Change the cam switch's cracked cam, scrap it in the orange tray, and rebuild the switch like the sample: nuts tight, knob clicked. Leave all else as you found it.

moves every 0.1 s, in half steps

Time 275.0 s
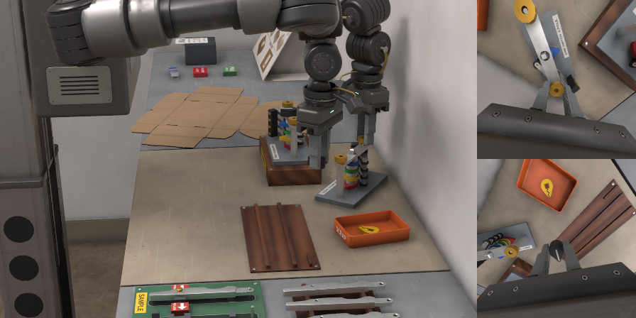C522 R534654618499600500447500415026e521560564 L564660666500600500456500590026e516576699

L498500499500504500500e500492500
Re498492504 L498500499500526500500
R500498500 L498500499500554500490
L498500499500580500500
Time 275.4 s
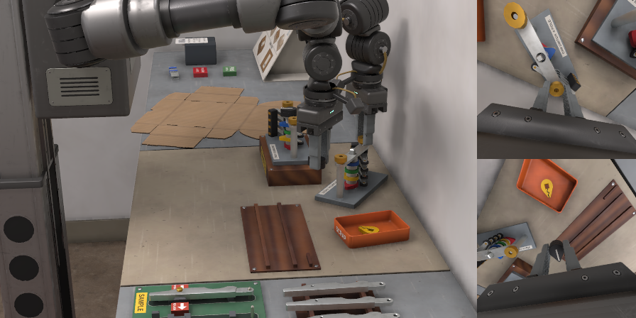C522 R534654618500600500447500415026e521559564 L564660666500600500474500597026e516575699

L498500499500598500500
L498500499500604500500
L498500499500606500500e499474497
L499500502500606500500
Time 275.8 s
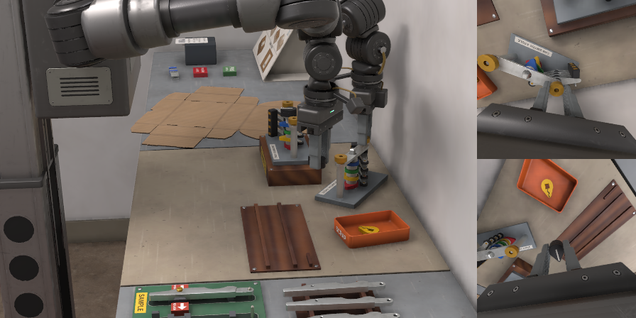C522 R534654618499600500447500415026e521559564 L564660665500600500546500589026e516570699

L499500502500606500500
L499500502500606500500
L499500502500608500500
L499500502500606500500e498492495
